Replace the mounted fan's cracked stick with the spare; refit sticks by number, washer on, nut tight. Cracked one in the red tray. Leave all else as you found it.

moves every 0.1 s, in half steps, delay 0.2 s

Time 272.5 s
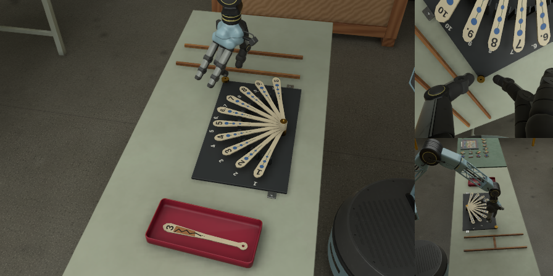C545 R511726564500600499425500434040t500467676i530624658m500530678r470623659e599587540

R487518523500516500500
R491520518500512500500
R494524510
R496524506502504502500
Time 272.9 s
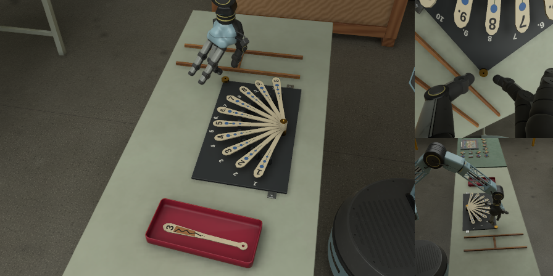C545 R507729570500600499417500444040t500467676i530624658m500530678r470623659e595592542

R498526504
R500532502500502500500
R500534500
R500528500
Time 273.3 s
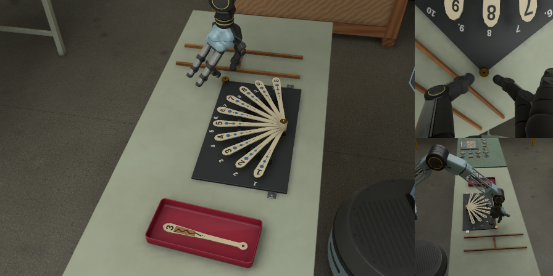C545 R506734571500600500415500447040t500467676i530624658m500531678r470623659e592595543

R500518500
R500512500
hold
R500502500
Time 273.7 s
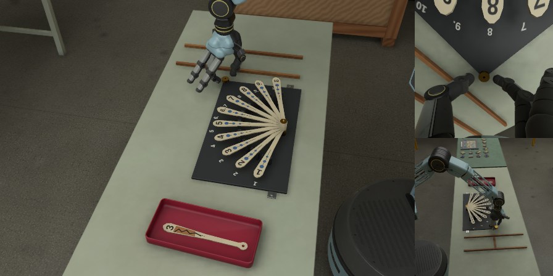C545 R506740571500600500415500447040t500467676i530624658m500530678r470623659e590598544

hold
R500500500
hold
hold
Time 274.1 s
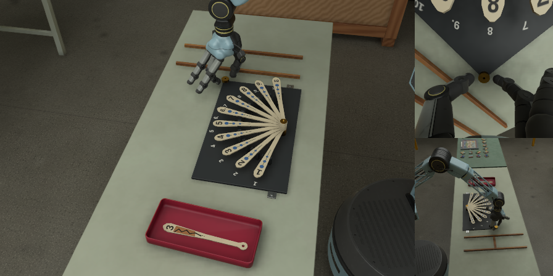C545 R506741571500600500415500447040t500467676i530624658m500530678r470623659e589599544

hold
R500506500500492500500t500501500m500498500r500502498
R500512498500486500500t500504500m500495500
R500510498500490500500m500495500
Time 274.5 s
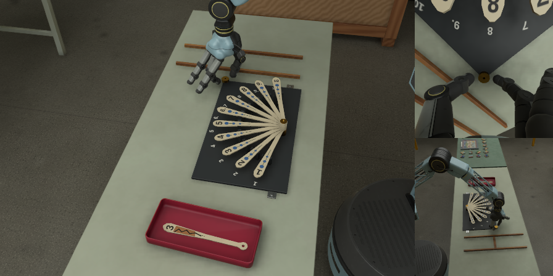C545 R506741571500600500415500447040t500467676i530624658m500530678r470623659e589599544

Rt500504500m500495500
Rt500504500m500495500
R500500500t500504500m500495500
Rt500504501m500495500
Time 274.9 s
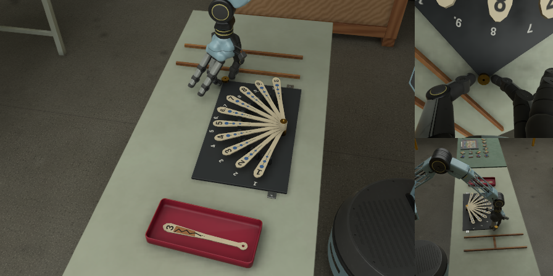C545 R506743571500600500419500442031t500471676i530624658m500525678r470622659e589600545

Rt500504501m500494500
Rt500505500m500494500
Rt500502499m500495498r500502498
R500496500t500506497i500498502m500489495r500499500
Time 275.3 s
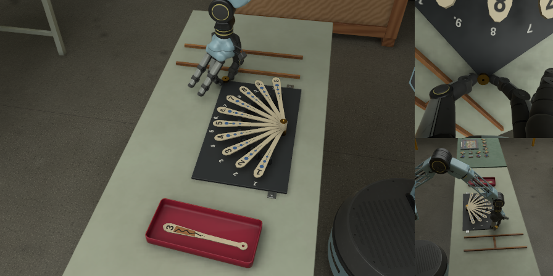C545 R506743571500600500419500442022t500475676i530624658m500520679r470622659e589600545

R500492500t500510496i500493506m500483493r500495504
R500488500t500511496i500490508m500482493r500493505
R502486500t500511496i500491507m500482493r500494504
R500488500i500492506r500496503
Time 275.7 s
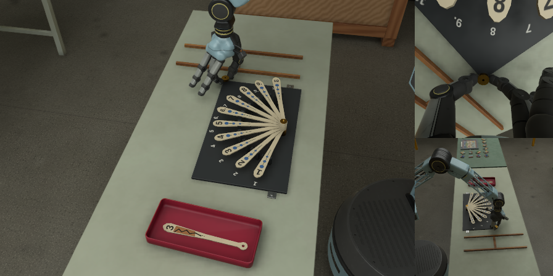C545 R506742571500600500419500442020t500476675i530620661m500519678r470615665e589599545

R500494500t500508498i500492505m500487496
Rt500505499i500493505m500492497r500501499
Ri500495503r500501499
R500498500500498500500
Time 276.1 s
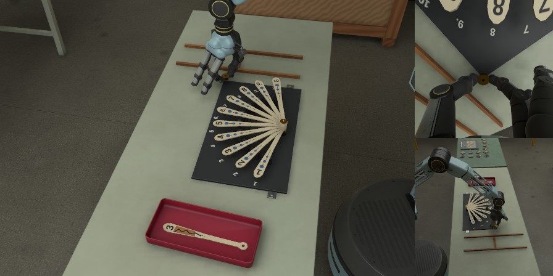C545 R506740571500600500419500442020t500476676i530609670m500519678r470608670e590598545

R502488498500494500500i500500499
R504476494500488500500i500499501r500505497
R509464486500474500500i500496502
R513458477500460500500i500496502
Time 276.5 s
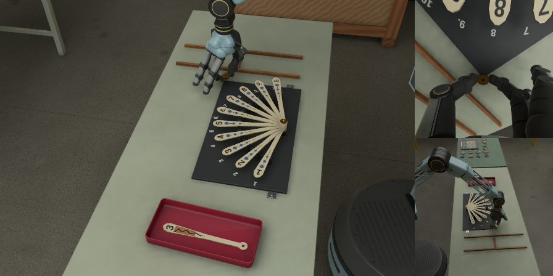C545 R506739571500600500420500440020t500475676i530605671m500519678r470604673e590598545

R520456467500448500500t500507498i500499500m500490497
R526460461498440500500t500508498i500498501m500488496r500500499
R530466453498438500500t500509497i500496502m500486495
R535470448498438500500t500510497m500484494
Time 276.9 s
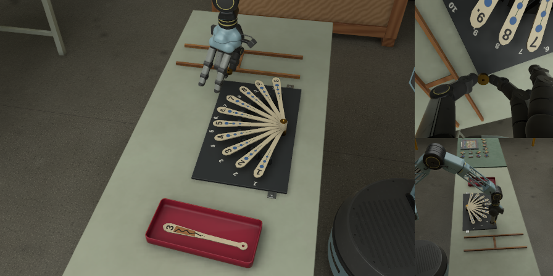C545 R509730565500600500443500418020t500476676i530602673m500519678r470608670e596592544

R539472440500440500500t500511496i500497501m500482493r500503498
R541474434500440500500i500497501
R543480430498438500500i500497501
R545484428498438498500
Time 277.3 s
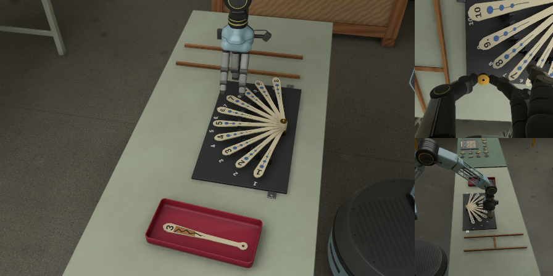C545 R517724554500600500485500401019t500476676i530598675m500519678r470603673e604584543

R547486428498440498500
R548488426500440500500
R548490424498438500500
R546494426498438500500
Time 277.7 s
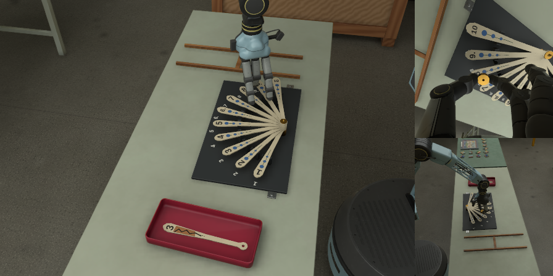C545 R527721539500600500530500405019t500476676i530595676m500519678r470604673e612578541

R545498428498438500500
R543500432500440500500
R541500434500440500500
R539504438498438498500
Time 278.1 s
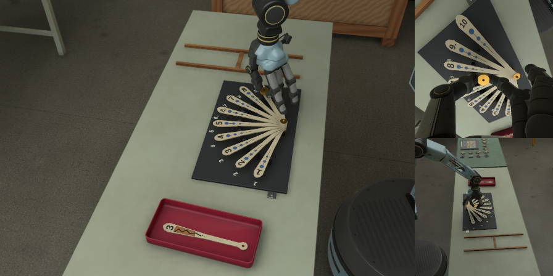C545 R536720523500600500569500428019t500476676i530595676m500519678r470604673e618573538

R535506446498438498500
R530508453498440500500
R524508461498446500500
R519510471498452500500
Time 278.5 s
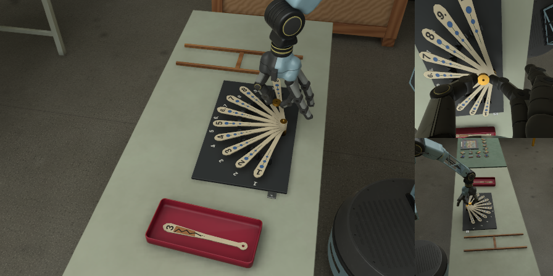C545 R544721511500600501594500466019t500476676i530595676m500519678r470604673e621571537

R515512479498460500500
R511514484498470500500
R507516488500482500500
R504520494500492500500
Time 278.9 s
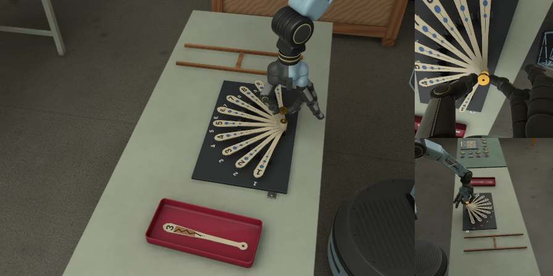C545 R548724505500600500600500498019t500476676i530595676m500519678r470604673e620572539

R502516498t500509497i500499500m500484494
R500510500500500500500t500506498i500498501m500490496
Rt500504499i500501500m500492497
Rr500505497
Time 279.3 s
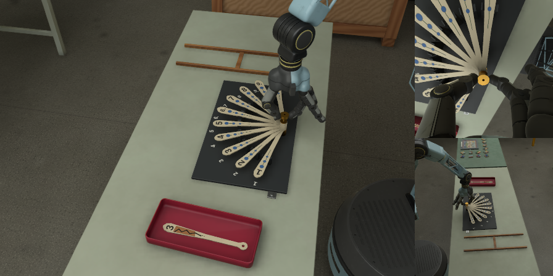C545 R549727504500600500600500504019t500476676i530595676m500519678r470604673e618574540

Ri500502499m500491497
hold
hold
R502502500
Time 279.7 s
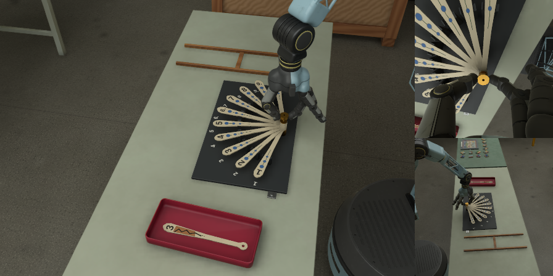C545 R549728504500600500600500504020t500476676i530596676m500520678r470607671e617574540

R502504500
R500506500500498500500
R500506500
R500506500
R500506500
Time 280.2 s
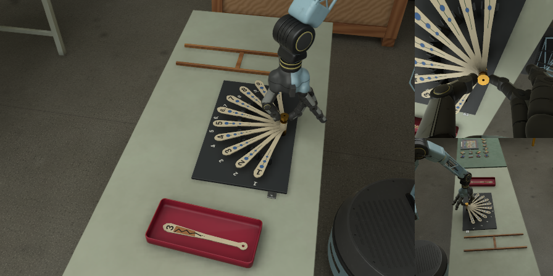C545 R549728504500600500600500505020t500476676i530597675m500520678r470608670e617574540

R500504500
R502504500i500501500
Rt500507498i500499500m500490497
Rt500508497m500489496
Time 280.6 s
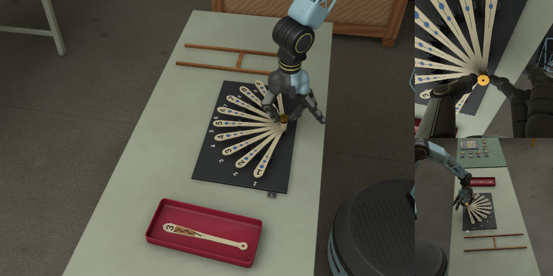C545 R549729504500600500600500505020t500475676i530597675m500519678r470608670e616575540

Rt500509497m500487496
Rt500510496m500485494r500499500
Rt500511496i500499501m500484494
Rt500512496m500483494
Rt500509497m500487496
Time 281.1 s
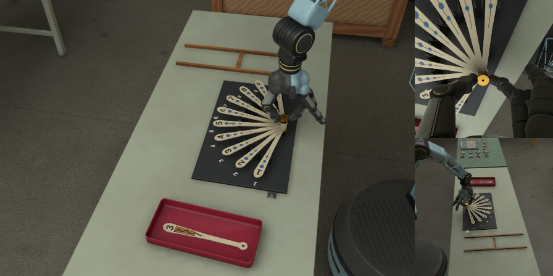C545 R549730504500600500600500505019t500476676i530595676m500518678r470606672e616575540

R498498502t500503499i500500499m500496499r500504498
R498496502t500499500m500501500
Ri500501499
Rt500499500m500500499
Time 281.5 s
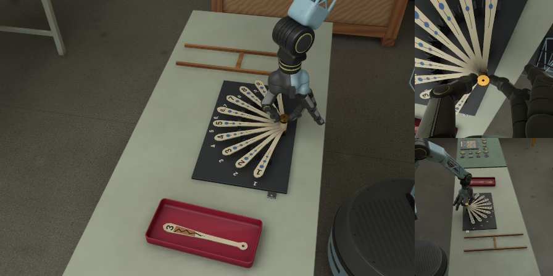C545 R549729504500600500600500505021t500476676i530594676m500520678r470603673e616575540

R500500500500494500500t500499500m500500499
R500500500500488500500t500496500i500502499m500502500r500501499
R498500500500486500500t500496500m500504500
R498498500500486500500r500501500
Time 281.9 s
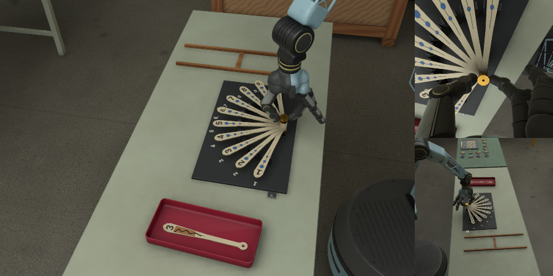C545 R549729504500600500600500508024t500474676i530595675m500521678r470606672e616575541

Rt500499500i500509496m500503500r500506496
R502500500t500501500i500514493m500502500r500511492
Rt500501500i500519489r500507495
Ri500515490r500513490
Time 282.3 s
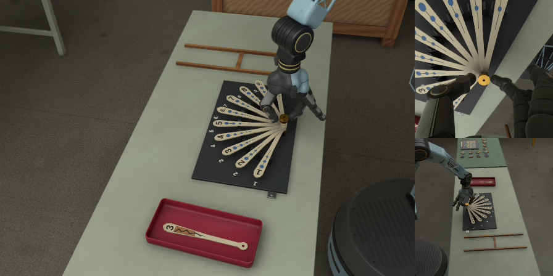C545 R548729504500600500599500516031t500471676i530602672m500525678r470609670e616576542

Ri500513490
Rr500508493
Rt500502500i500506495m500499500r500505495
Rt500505500m500495500r500504496
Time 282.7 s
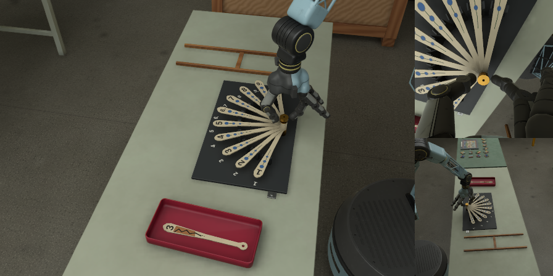C545 R548729504500600500599500515031t500471676i530621660m500526678r470620661e616575542

hold
Rt500505500m500495500
Rt500500501m500495500
Rt500503499i500499501m500496499r500504496
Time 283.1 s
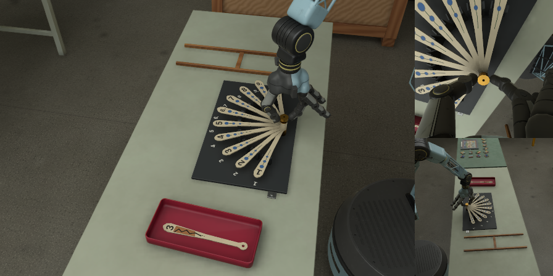C545 R548729504500600500599500515024t500475676i530625657m500522678r470620661e616575542

Rt500510496i500494505m500485494r500501499
Rt500518493i500493506m500476489r500498502
Rt500519492i500492506m500473487r500495504
R500500500t500519493i500492506m500473488r500493505
Ri500492506r500493505
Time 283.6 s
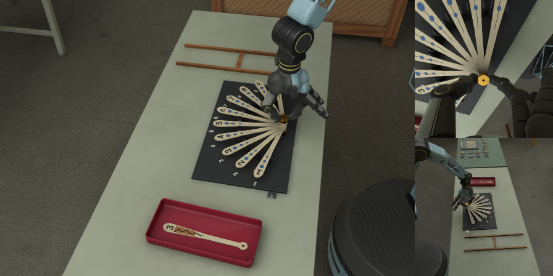C545 R548729504500600500599500515019t500477675i530619661m500520677r470618663e616576542

Ri500492505r500493505
R500500500500502500500i500492505r500493504
R500500500500522500500i500492505r500495503
R500500500500546500500i500492505r500497502
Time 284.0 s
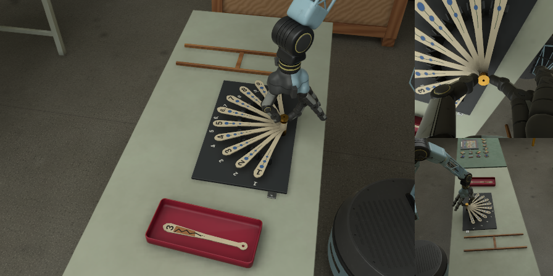C545 R548729504500600500599500515019t500477675i530609669m500520677r470609669e616576542

R500500500502572500500i500492505r500495502
R500500500502592500500i500493503r500496502
R500500500500602500500
R500500500500604500500i500497501r500496502
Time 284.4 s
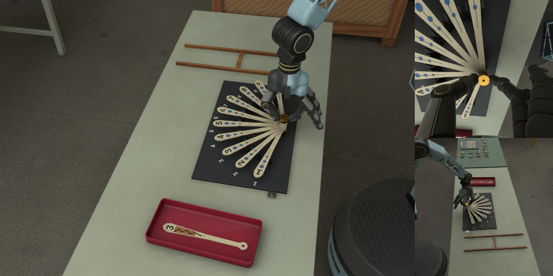C545 R548729504500600500597500476019t500478675i530600674m500520677r470602673e616574537

R500500500500604498500
R500500500502602498500
R500500500502602498500i500499501r500497501
R500500500502604500500
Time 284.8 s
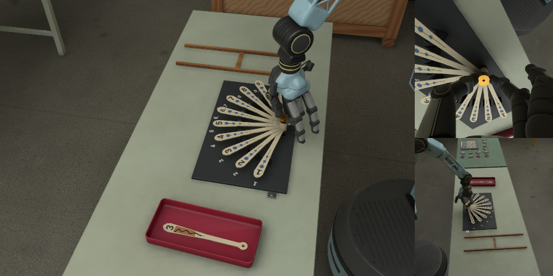C545 R548729504500600499553499416019t500478675i530596676m500520677r470598675e616571527

R500500500502604500500
R500500500502602500500i500499500r500498500
R498500502502602500500
R498498502502604500500
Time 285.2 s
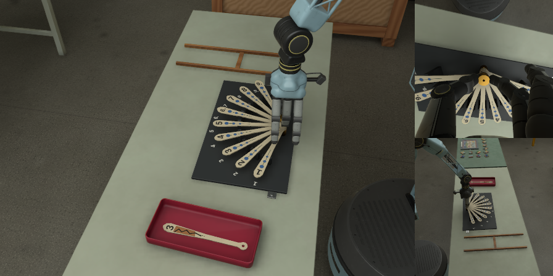C545 R548729504500600500481500402019t500478675i530595676m500520677r470596676e616569518

R500498502500604500500
R500500502500602500500
R500500502502602500500
R500498502502604498500
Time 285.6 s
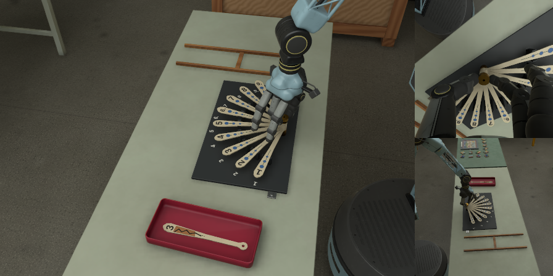C545 R548729504500600499419499442019t500478675i530594676m500520677r470594676e616568509

R500498502502604500500
R500500502502602500500
R500498502502602500500e499500470
R500498502500604500500
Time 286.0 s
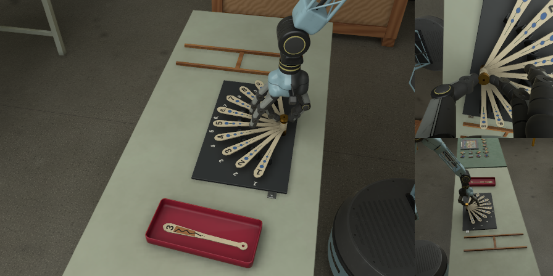C545 R548729504499600500401500514019t500478675i530594676m500520677r470594676e616568501

R500498502500604500500
R500500502502604500500
R500500500502602500500
R500498500502602500500
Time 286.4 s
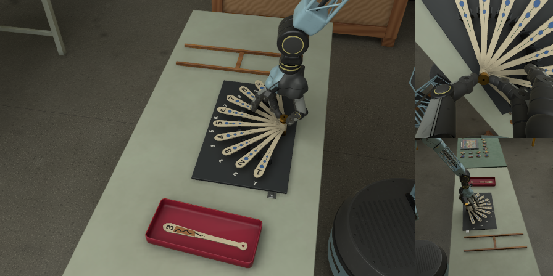C545 R548729504500600500438500578019t500477676i530594676m500519677r470594676e616568494

R500498502500604500500
R500498502500604500500
R500498502502602500500
R500498500502602500500
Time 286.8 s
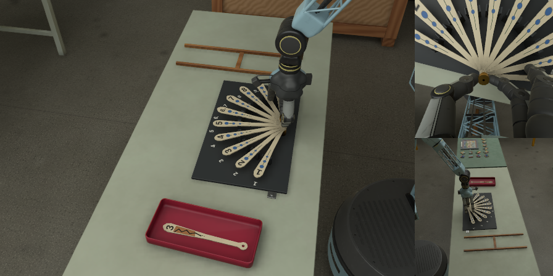C545 R548729504500600500509500600019t500477676i530594676m500519677r470594676e616569485

R500498500502604500500
R500498500502604500500
R500498500502602500500
R500498500500592502500
